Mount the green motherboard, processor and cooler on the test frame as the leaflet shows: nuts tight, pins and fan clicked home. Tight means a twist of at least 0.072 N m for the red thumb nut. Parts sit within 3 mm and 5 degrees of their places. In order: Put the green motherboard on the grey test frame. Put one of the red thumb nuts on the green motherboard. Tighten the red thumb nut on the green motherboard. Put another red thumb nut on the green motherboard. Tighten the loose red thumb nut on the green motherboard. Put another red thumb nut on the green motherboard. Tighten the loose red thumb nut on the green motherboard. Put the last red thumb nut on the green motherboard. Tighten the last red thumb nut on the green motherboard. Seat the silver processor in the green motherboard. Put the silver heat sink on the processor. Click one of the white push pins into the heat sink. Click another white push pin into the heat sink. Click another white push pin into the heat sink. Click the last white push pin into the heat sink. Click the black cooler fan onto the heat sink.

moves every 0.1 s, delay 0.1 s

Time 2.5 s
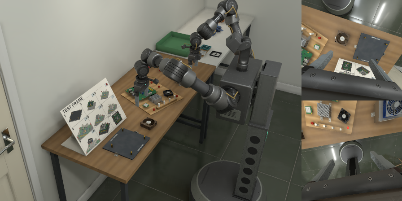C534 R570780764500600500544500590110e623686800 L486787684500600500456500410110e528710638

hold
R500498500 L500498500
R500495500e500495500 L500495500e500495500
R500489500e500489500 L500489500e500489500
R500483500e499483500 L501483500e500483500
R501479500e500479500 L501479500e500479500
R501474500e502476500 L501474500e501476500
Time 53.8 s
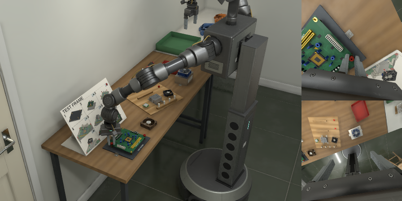C534 R567724815500600500561500579110e626630839 L441835644500600499401500488018e494729652

R500499499 L500499499
R499499497 L500499497501500501500
hold
L501499496500505501500
L501499496499511500500
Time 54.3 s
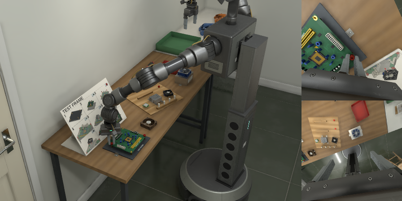C534 R567724815500600500561500579110e625630839 L442835644500600501401500490014e494729652

L501499496499517500500
L501499496499521500500
L500499496499522500500
L500499497499520500500
L500499497499513500500
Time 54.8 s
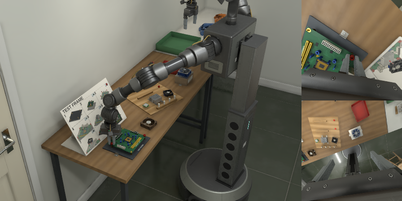C534 R567724815500600500561500579110e625630839 L442835644500600500402500520015e493728652

hold
hold
hold
L500499497499505501500
L500499497499509501500e501503497
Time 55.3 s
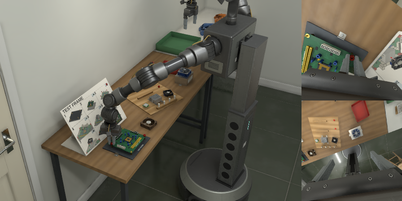C534 R567724815500600500561500579110e625630839 L442835644500600500404500527014e493728652

L500499498500514500500
L500499498500517500500
L500499498500517500500
L500499499500515500500
L500499499499509500500
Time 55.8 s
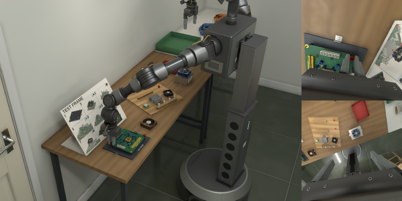C534 R567724815500600500561500579110e625630839 L442835643500600500413500549014e494729652

hold
hold
hold
L500499500500501500511
hold
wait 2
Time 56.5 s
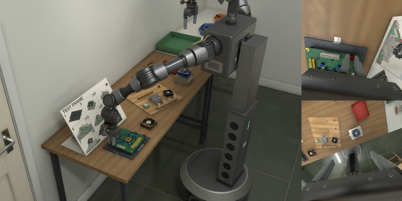C534 R567724815500600500561500579110e625630839 L442835643500600500415500553016e494729652

hold
hold
L500495500
L501485501
L503476507
L508472518
